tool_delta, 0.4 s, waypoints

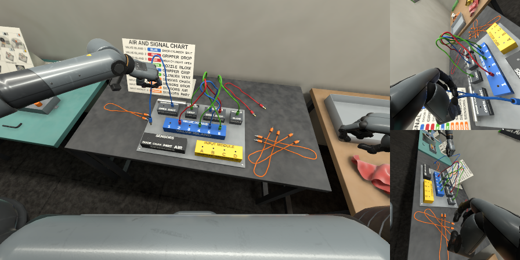R 469 405 214, 1 100 1, -64 0 77, 10, tips 17 28 107, 26 65 109, 6 44 75, -13 40 67. L -184 449 513, -10 94 33, -96 0 -28, 0, tips 18 -37 108, 24 -51 110, 6 -45 64, -14 -42 56. Base. Head 0 57. Camera 715, 0 84 54, 100 0 0

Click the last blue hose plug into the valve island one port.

R500500500500500500501t500499500i500500500m500500499r500499501 L500498493502500503500t501493497i500508495m500500500r500500500 B500500500
